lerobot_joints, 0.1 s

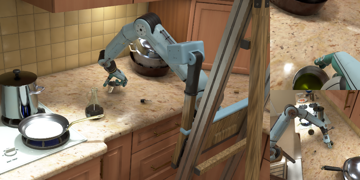R joints -23 44 -15 94 145 -49 -32, 865 -43 957, 34 1 -94, -25 -96 -10, 96, tips 15 -12 123, 23 106 124, 6 106 125, -10 40 66, -21 39 60. Torso joints 665. Camera -617 1159 1810, 67 -62 -42, -66 -75 6
{"j1.pos": -22.7, "j2.pos": 44.2, "j3.pos": -15.3, "j4.pos": 93.6, "j5.pos": 145.2, "j6.pos": -48.5, "j7.pos": -32.0, "grip.pos": 100, "thumb_x.pos": 15.0, "thumb_y.pos": -12.3, "thumb_z.pos": 123.0, "index_x.pos": 23.2, "index_y.pos": 105.5, "index_z.pos": 124.3, "middle_x.pos": 6.1, "middle_y.pos": 106.3, "middle_z.pos": 125.3, "ring_x.pos": -9.7, "ring_y.pos": 40.2, "ring_z.pos": 66.4, "little_x.pos": -21.0, "little_y.pos": 38.8, "little_z.pos": 60.0, "t1.pos": 664.6}

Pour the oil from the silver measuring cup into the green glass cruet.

{"j1.pos": -21.4, "j2.pos": 45.0, "j3.pos": -13.5, "j4.pos": 93.8, "j5.pos": 143.3, "j6.pos": -48.1, "j7.pos": -30.0, "grip.pos": 100, "thumb_x.pos": 14.9, "thumb_y.pos": -12.0, "thumb_z.pos": 123.1, "index_x.pos": 22.6, "index_y.pos": 105.6, "index_z.pos": 124.3, "middle_x.pos": 5.4, "middle_y.pos": 106.3, "middle_z.pos": 125.3, "ring_x.pos": -9.8, "ring_y.pos": 40.4, "ring_z.pos": 66.2, "little_x.pos": -20.4, "little_y.pos": 38.1, "little_z.pos": 60.4, "t1.pos": 664.0}
